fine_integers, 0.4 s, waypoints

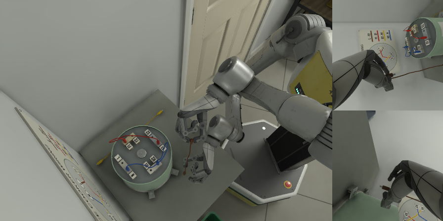R 577 102 836, 90 13 -41, -14 99 0, 22, tips 15 24 122, 17 78 124, 7 47 80, -11 43 71. L 575 74 1137, 20 78 -59, -97 25 0, 0, tips 18 -39 122, 19 -62 124, 7 -47 72, -11 -46 64. Base. Camera 682 291 1820, -7 -44 -90, -98 21 -2
57713,10175,83649,-1340,19912,914,2242,1527,2372,12225,1710,7801,12385,664,4666,8008,-1091,4323,7123,57455,7401,113737,-14066,18178,7219,0,1772,-3870,12207,1884,-6203,12376,698,-4707,7214,-1064,-4557,6368,0,0,0

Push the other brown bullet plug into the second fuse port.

57891,10235,83675,-1344,19913,917,1779,1577,2772,12225,1760,7401,12385,661,4700,7980,-1090,4369,7086,57459,7393,113746,-14064,18175,7222,46,1673,-4171,12106,1987,-5801,12181,695,-4709,7228,-1067,-4566,6316,-5,-2,2
